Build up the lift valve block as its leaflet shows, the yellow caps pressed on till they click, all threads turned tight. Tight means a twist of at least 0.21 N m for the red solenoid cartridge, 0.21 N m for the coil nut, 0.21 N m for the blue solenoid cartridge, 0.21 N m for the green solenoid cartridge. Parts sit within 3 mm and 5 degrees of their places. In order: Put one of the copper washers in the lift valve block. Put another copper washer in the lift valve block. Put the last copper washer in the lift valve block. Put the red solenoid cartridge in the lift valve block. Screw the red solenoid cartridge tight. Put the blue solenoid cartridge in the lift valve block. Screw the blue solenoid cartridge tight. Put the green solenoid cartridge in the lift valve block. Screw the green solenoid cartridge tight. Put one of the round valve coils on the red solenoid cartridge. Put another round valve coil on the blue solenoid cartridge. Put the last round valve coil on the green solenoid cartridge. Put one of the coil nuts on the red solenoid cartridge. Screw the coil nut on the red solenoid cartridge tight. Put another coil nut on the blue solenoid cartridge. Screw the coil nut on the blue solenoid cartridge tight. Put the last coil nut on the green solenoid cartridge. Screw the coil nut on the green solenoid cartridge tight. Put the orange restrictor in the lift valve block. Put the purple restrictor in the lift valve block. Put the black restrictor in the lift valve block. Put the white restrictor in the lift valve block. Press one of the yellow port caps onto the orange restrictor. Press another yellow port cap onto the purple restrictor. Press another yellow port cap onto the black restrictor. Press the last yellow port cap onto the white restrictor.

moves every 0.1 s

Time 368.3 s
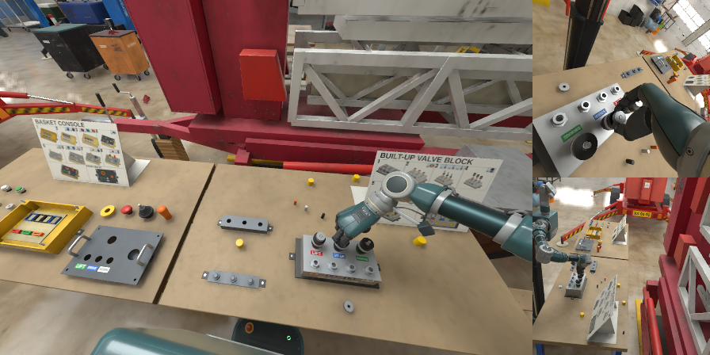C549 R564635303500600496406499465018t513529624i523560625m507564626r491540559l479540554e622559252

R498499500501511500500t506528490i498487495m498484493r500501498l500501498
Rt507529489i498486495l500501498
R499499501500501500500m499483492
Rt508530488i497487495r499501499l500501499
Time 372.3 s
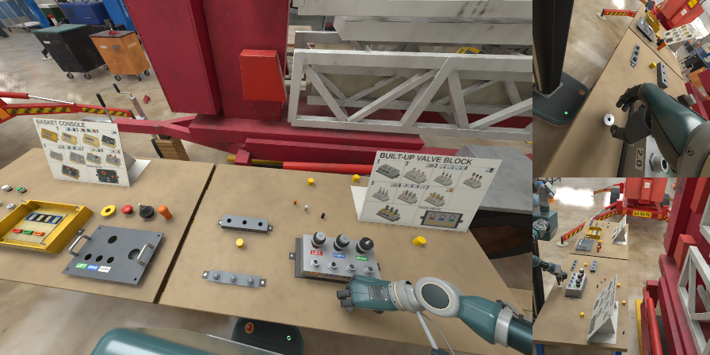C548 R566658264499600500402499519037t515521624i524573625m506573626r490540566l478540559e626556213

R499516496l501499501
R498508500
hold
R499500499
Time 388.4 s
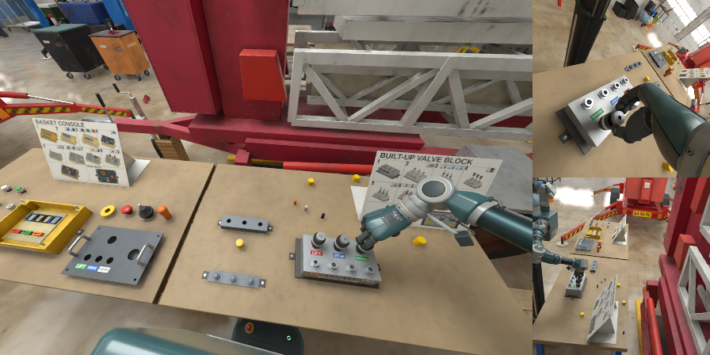C549 R582634302498600501409499460030t514524624i524569626m505568625r491539560l478539554e625557241

R499499500500446499500l501500505e488500546
R499500500500446498500r499501503
R499500500500446498500r500500502
R499500499500446498500t501502500i500496500m500497500r500500503l500500502e487500530
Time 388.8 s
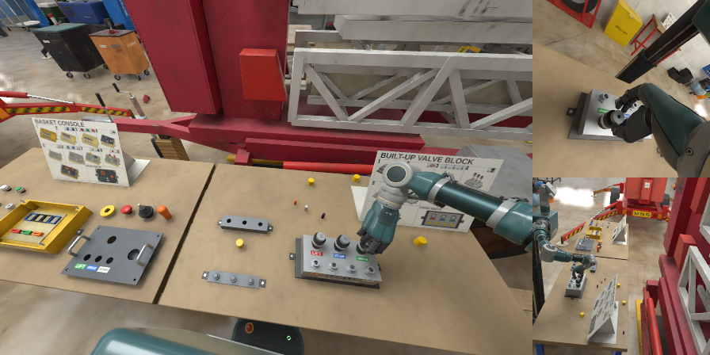C549 R582634302498600500465499406030t514524624i524569626m506569625r490540564l479539558e620557257

R499500499500446498500t501504500i500494500m500495500r500500502
R499500499500449498500i500494500m500495500e491495519
R499500500500468499500t500499500i500494500m500495500
R499499500500488499500i500498499m500495500
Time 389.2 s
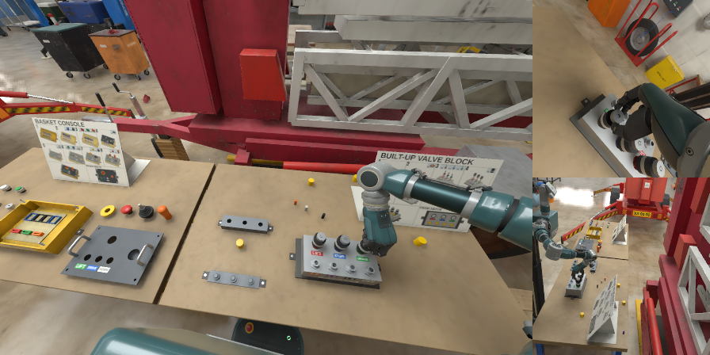C549 R582634301499600498523499403023t515526624i524564626m506563626r490540566l479539560e616556266

Rm500495500
Rt500503500i499495499m500499499
R499500500501504500500t501509499i499492499m500497498r500500498l500500498
R499500500501523500500t501514497i498490498m500495497r500500497
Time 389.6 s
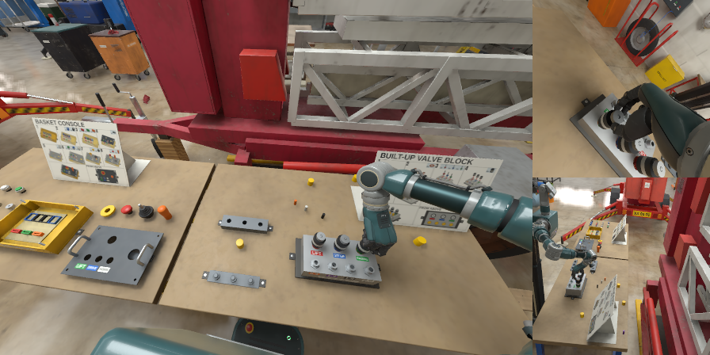C549 R582634302499600499518499402021t515527624i525563626m506562625r490540565l479539558e616556266

R499500500501543500500t501514496i498490497m500493497r500500497l501500497
R499500500500552500500r500500497e510503479
R499500499500554501500t503512497i498490497r500500497l501501497
R498500499501554501500r500500497
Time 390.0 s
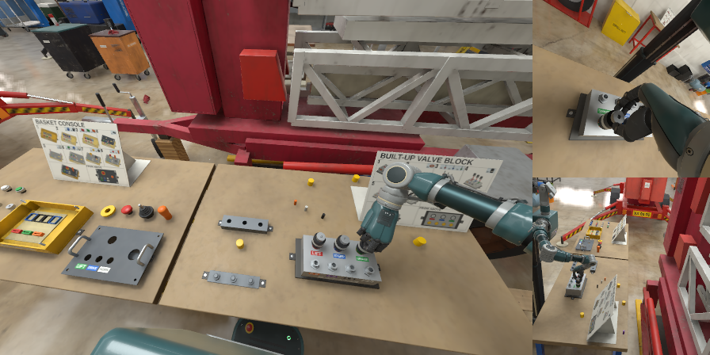C549 R582635302499600500445499417019t513528624i524562626m507561625r490540561l479540555e620558257

R499500499501554501500m499494498r500500497l500500498e514498461
R499500499500554501500t504513497r500501497l500500498
R499499499500554501500
R499499499501554500500
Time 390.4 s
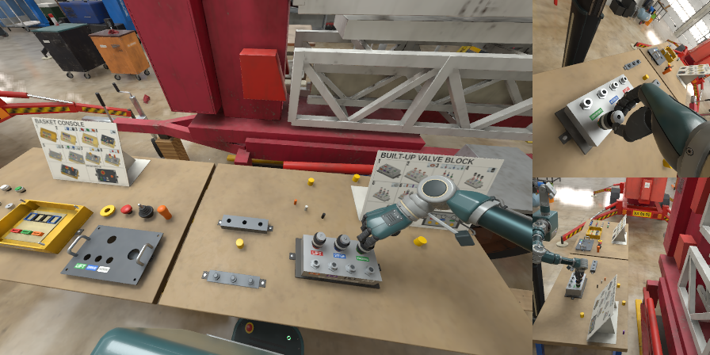C549 R582634302499600500402499481019t513527624i524562626m506560625r490541558l479540553e625557240

R499500498501554500500t505513497m500496498r500501498l500501499
R499499498501554501500
R499499498501552501500
R499500498501544501500r499501499l500501499
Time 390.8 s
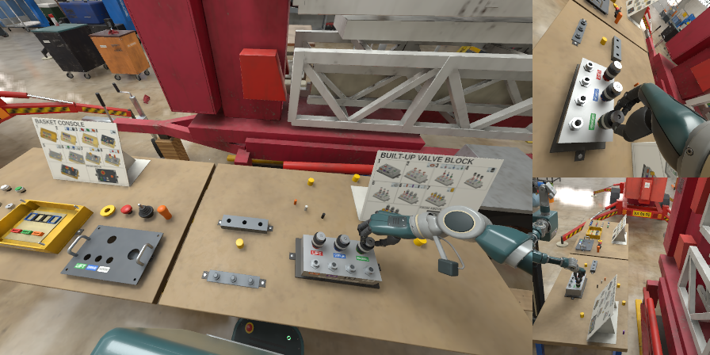C549 R582634302500600501417500555019t514528624i524562626m506561625r490542556l479541552e627555221

R498499497500536501500
R498499497500532500500
R498499498501519500500t503507498i499494498m500497499
R497499497501495500500t500501500i500499500m500499500
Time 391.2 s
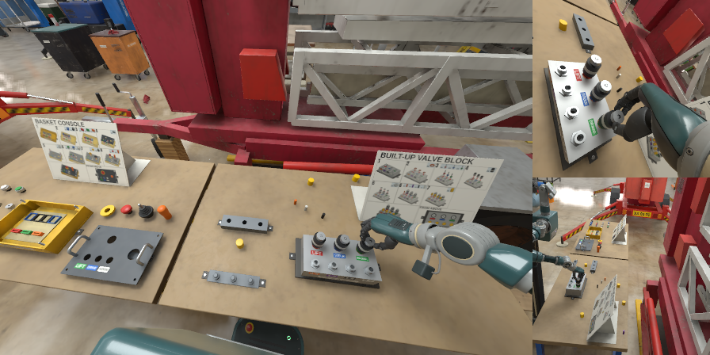C549 R583634302500600501440499580020t514528624i524563626m506562625r490542556l478542551e626554214

R497500498500477499500t500499500i500501500m500501500
R497500498500469499500t500498500i500501500m500501500
R497500498500460499500t500497500i500501500m500502500e503501526
R498500498500453500500t500497500i500502500m500502500
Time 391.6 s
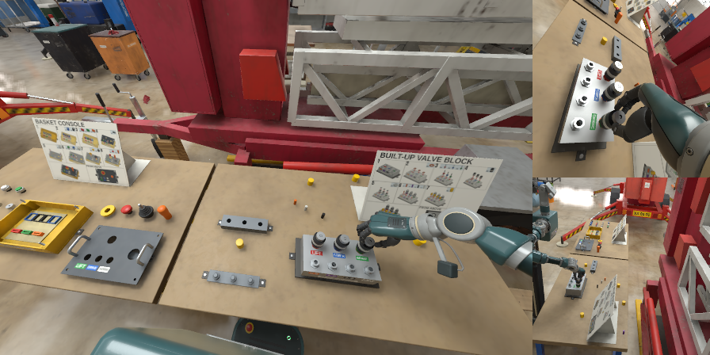C548 R582635302500600501408500540025t514525624i524565627m506565626r490542556l478542551e627555221

R499499500500448500500t500497500i499506499m500505499r500500502l501498502
R498500499499446499500t501499500i499505499r500498506l500499503
R498499500500446499500i500503499r500500505l500498506e493504550
R498499500500446499500t501501500m501501500r500500502
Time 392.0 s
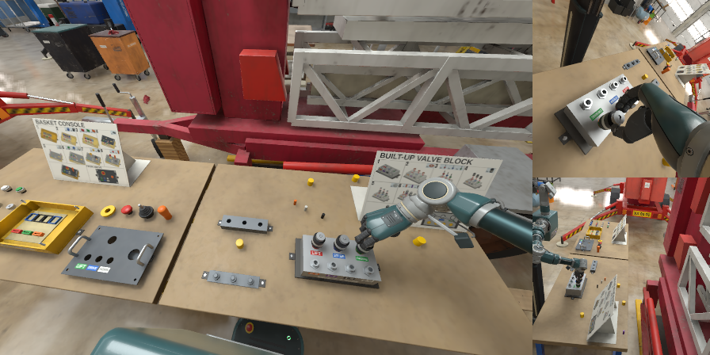C549 R582635302498600501407499463031t514524624i524570625m506570625r490541561l478539556e625558240

R499500499500446499500i500499500r500498503l500500502
R499501498500446498500r500498504l501500502e487502542
R499500499500446498500
R499499500500445498500t500501500i500498500m500499500r500501503l501500502e486498534
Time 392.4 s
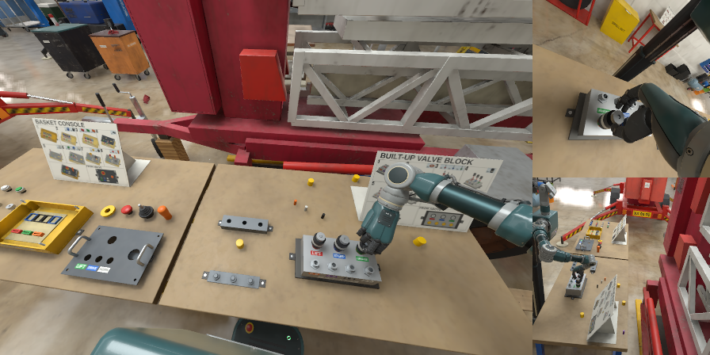C549 R582635302498600500462499408030t515524624i524569625m507570625r490540565l479539558e620558256

R499500499500445498500t500504500i500495500m500496500
R500500499500449498500i500495500m500496500l500500501
R499500499500482498500t500504500i500495500m500496500e495498510
R499500499500524499500t500499500i500499500m500496500
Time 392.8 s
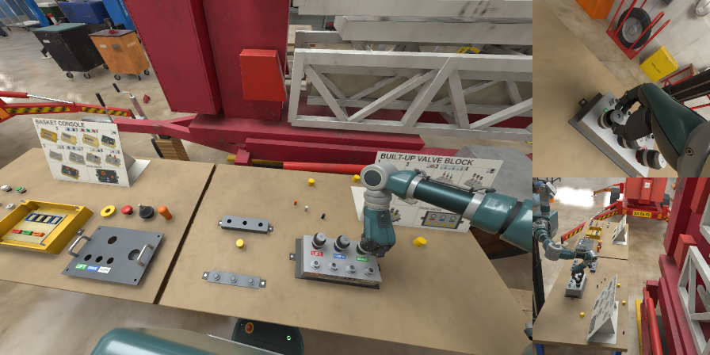C549 R582635301499600499504499400023t515527624i524565626m507565625r490540566l478539560e617557264

R500500499500548500500m500496500
R500500499500554500500m500496500
R499500499500555500500m500495500e513499469
R498499499501555500500t501505499i500497499m500499499r500500499
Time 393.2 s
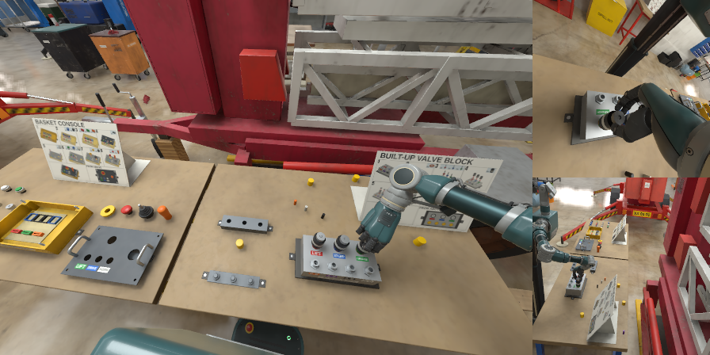C549 R582635301499600499432499426024t515525624i524564626m507562626r490540566l478539560e621558255

R498499500501554500500t501510498i499495499m499496498r500500497l501500498
R499499499501554501500t502515497i499493498m499494497
R499499499501555501500r500500497l501500497
R499499498500555501500t503515497i499493498m500494498r500500497
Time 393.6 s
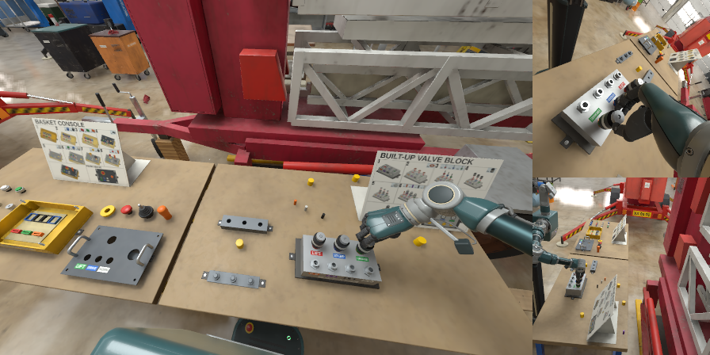C549 R582635302500600500400500497019t513527624i524562625m506561625r490540563l479539557e625557236

R499499498500554501500r500500497l501500497
R499500498501552500500r500500497
R498499498501546500500m500493497r500500497l500500498
R498499498501537501500r500501497l500500498
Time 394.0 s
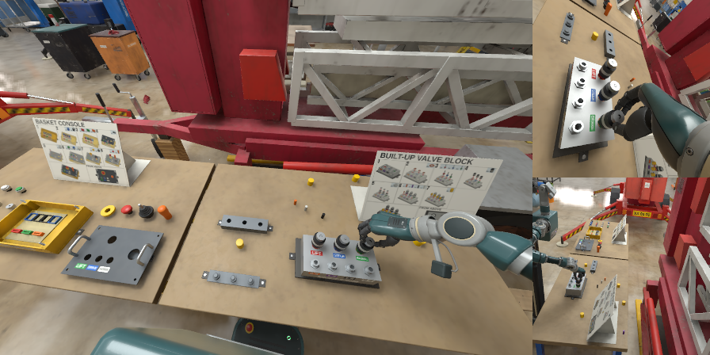C548 R582635302500600501423500563019t513528624i524563625m506562625r490540559l479539554e626555219

R498500498500532501500
R497499498500525500500t503509498i499494499m500495498r500500499
R497499498501503500500t501503500i500498500m500498500r500499501
R497500498501482500500t500499500i500501500m500501500l500500501
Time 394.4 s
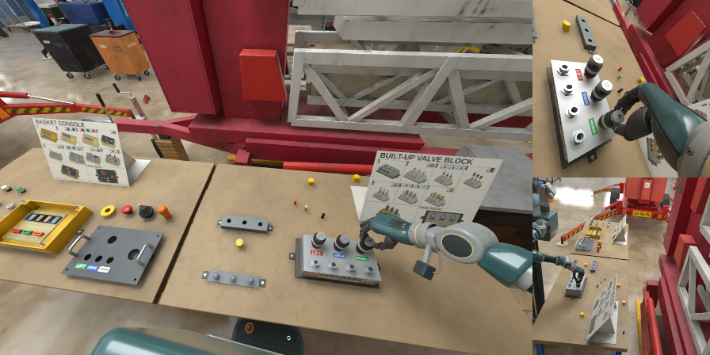C548 R582635302500600501436499577021t513527625i524563626m507562626r490540559l479539553e626554215

R497500498500472499500t500499500m500501500
R498500498500465499500t500498499i500502499m500502499
R498499499500456500500t500498500i500502500m500502500e502502532
R498499499500450500500t500496500i500505500m500505499r500500502l500500501
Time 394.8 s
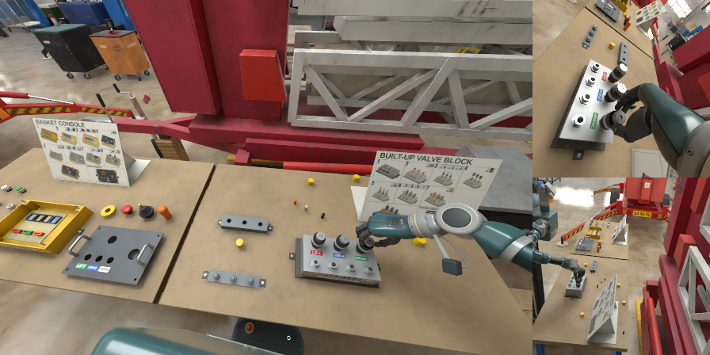C548 R582635302499600501404499529026t513525624i524566626m507566626r490540559l478539554e627556224

R499499501501447499500t501498500i500504500r500500503l500500503
R498500499500446499500m500503500r500501503l501500504e495504547
R498499499500446499500t501501500r500501503l501500504
R499499500500446499500t501501500r500501503l500500502
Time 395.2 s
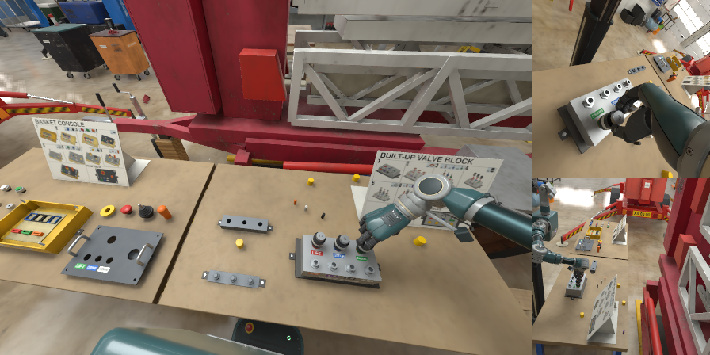C549 R582634302498600501412499452031t514524624i524569625m507570625r490541563l479539558e624557242

R499500499499446498500r500500502l500500502e487503544
R499500499500446498500r500500502
R499500500500446498500e486497536
R499501500500446498500t500505500i500495500m500495500
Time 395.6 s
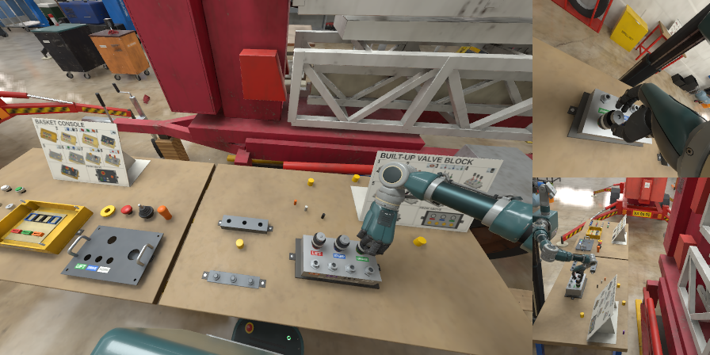C549 R582634302498600500473499404030t515524624i524569625m507570625r491541566l479539560e619557259

R500500500500445498500t501500500
R500500499500456499500t500499500i500495500m500495500
R499499499500477499500i500495500m500495500
Ri499500500m500495500
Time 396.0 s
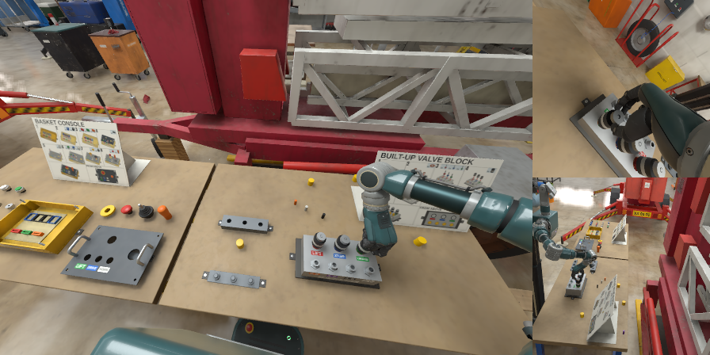C549 R582634301499600499523499403024t515524624i524564626m507563626r490541566l479539560e616557266

Ri499500500m500494500
Rt500503500i499497499m500498499
R499500500501510500500t501508499i500494499m500497498r500500498l500500498
R499500500501531500500t501512497i499492498m499495497r500500497e505499491
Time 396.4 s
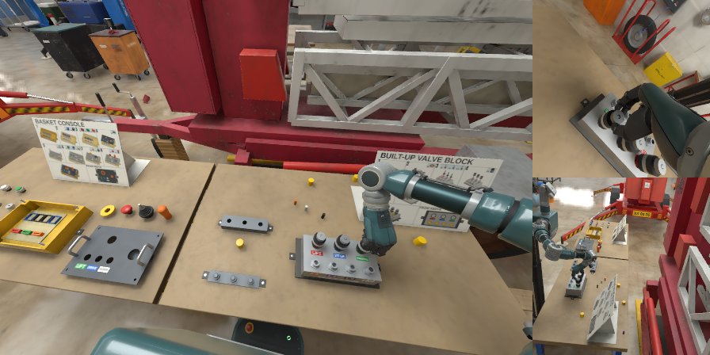C549 R582634301499600499512499401021t515526624i524563626m507561625r491541565l479539559e616557265

R499500500500548500500t501513497i499492498m499493497l501500497
R499500500500554500500i499492498r499500497
R499499499501554501500t503511497r499500497l501501497
R499499499501554501500i498492497r500500497e514500463
